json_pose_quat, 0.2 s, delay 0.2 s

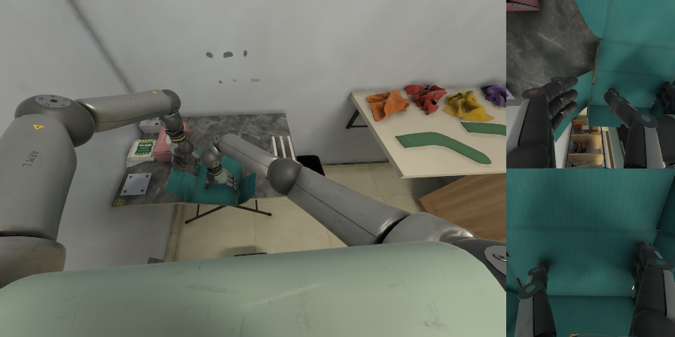R 510 122 17, 0 0 -100, -3 -100 0, 126, tips 0 -75 145, 23 74 147, 0 74 147, -23 73 147. L 586 257 104, -20 -1 -98, -11 -99 3, 40, tips 0 30 145, 23 -28 147, 0 -28 147, -23 -28 147. Camera 124 -4 754, 54 -4 -84, -8 -100 0
{"right": {"position": [0.510, 0.122, 0.017], "rotation": [0.002, 1.000, -0.016, 0.001], "gripper": 0.126, "thumb": [0.000, -0.075, 0.145], "index": [0.023, 0.074, 0.147], "middle": [0.000, 0.074, 0.147], "ring": [-0.023, 0.073, 0.147]}, "left": {"position": [0.586, 0.257, 0.104], "rotation": [0.011, 0.993, -0.057, -0.101], "gripper": 0.040, "thumb": [0.000, 0.030, 0.145], "index": [0.023, -0.028, 0.147], "middle": [0.000, -0.028, 0.147], "ring": [-0.023, -0.028, 0.147]}}

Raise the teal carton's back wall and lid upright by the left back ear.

{"right": {"position": [0.504, 0.118, 0.004], "rotation": [-0.002, 1.000, -0.013, -0.003], "thumb": [0.000, -0.077, 0.144], "index": [0.023, 0.072, 0.148], "middle": [0.000, 0.073, 0.147], "ring": [-0.023, 0.078, 0.146]}, "left": {"position": [0.599, 0.252, 0.098], "rotation": [0.007, 0.990, -0.098, -0.102], "gripper": 0.031, "thumb": [0.000, 0.025, 0.145], "index": [0.023, -0.022, 0.147], "middle": [0.000, -0.023, 0.147], "ring": [-0.023, -0.023, 0.147]}}
